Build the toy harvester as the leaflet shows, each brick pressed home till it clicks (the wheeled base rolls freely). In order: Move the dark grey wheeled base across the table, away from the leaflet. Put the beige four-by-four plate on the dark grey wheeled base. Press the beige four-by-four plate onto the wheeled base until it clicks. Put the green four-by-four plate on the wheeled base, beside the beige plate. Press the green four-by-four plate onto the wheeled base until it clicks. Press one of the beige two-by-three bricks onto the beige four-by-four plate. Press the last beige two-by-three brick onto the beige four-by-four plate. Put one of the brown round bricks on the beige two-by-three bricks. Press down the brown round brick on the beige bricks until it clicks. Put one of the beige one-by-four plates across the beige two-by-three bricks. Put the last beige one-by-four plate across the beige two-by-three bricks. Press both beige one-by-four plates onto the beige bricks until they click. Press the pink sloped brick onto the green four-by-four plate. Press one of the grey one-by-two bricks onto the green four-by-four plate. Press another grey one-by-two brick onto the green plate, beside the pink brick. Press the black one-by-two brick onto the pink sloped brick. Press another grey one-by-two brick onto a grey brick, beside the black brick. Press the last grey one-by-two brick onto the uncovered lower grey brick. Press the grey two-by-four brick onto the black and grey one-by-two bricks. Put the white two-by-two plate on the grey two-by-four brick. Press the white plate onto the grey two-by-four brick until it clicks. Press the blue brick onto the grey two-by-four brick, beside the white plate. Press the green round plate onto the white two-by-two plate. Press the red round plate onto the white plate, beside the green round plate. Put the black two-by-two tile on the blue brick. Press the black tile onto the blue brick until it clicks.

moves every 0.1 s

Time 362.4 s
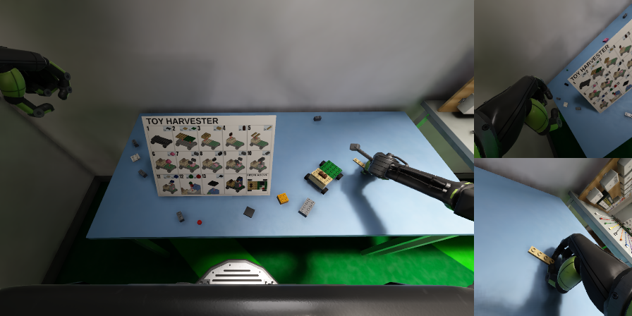C554 R633665356508598516577484562004t518533606i518559609m507545563r490543556l478542551e619578270 L408561325500600500483500402012t517472606i517434607m506456574r490460566l479461559e365553249 E500554

hold
R499498499t500507497i502492495
R499497500t500502499i500497499
R500497500t501499500i500501500
R500496499t500496501i499504500
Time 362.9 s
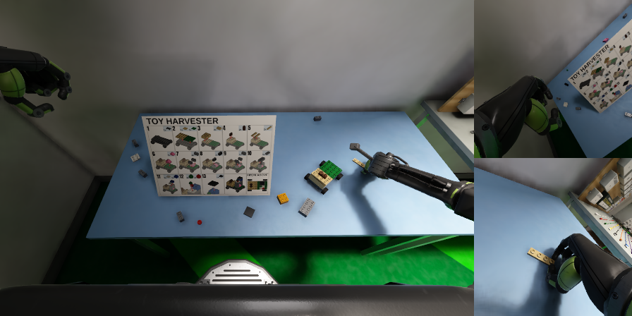C554 R632665356508598516577483562004t518533607i518559609m507545563r490543556l478542551e619578270 L408561325500600500483500402012t517472606i517434607m506456574r490460566l479461559e365553249 E500554

R500491499t500494501i499507499m500500501
R500486499t499492500i499511499m500499505r500499502l500500503
R501483499i499507499m500499506r500498506l500499504
R501484500m500500506r500498505l501498506
R500490500m500500506r500497504l501499503
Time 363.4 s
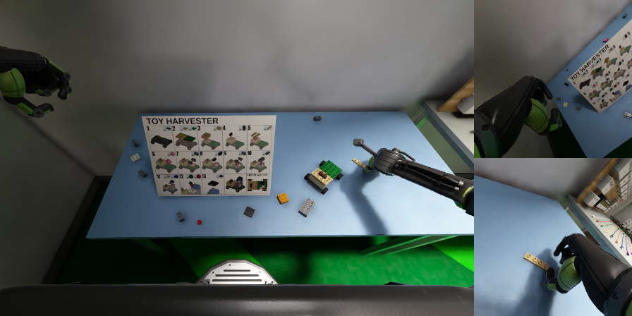C554 R633659356508598516577483562017t517524607i517569608m507544568r490541559l478541554e621575268 L408561325500600500483500402012t517472606i517434607m506456574r490460566l479461559e365553249 E500554

Rm500499505r500498503l500500502
Rr500499503l500500502
Rm499499502
R499498499t500503500i500499500r500501503l501499502
R499493499498499501500t500503499i500497499r500501501
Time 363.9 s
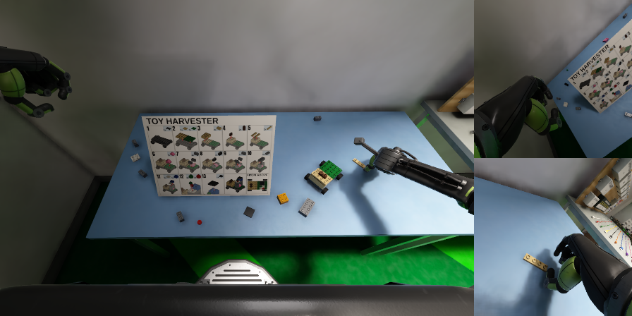C554 R632658356508598516577484562017t517524607i517569608m506543574r490539565l478540558e621574268 L408561325500600500483500402012t517472606i517434607m506456574r490460566l479461559e365553249 E500554

R500490500495497502500t500504500i500496500r500501502l501499501
R501496501491495505500t500503499i500496499m500500499r500501500
R501505500488493506500t500501500i500499500m500501500r500500501
R499509501491495505500t500502499i500497499r500500499l500500499
R499509500496498502500t500500501i500500501r500500501l500500501
